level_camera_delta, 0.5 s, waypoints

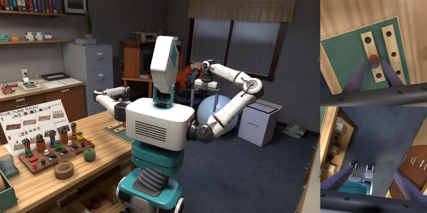R 288 478 1210, 0 100 0, 90 0 -43, 128. L -253 781 1631, 0 100 0, -67 0 74, 53. Base. Camera 884, 2 37 93, 100 -5 0

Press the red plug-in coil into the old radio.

R500500500 L499533500500500500500 B500500500
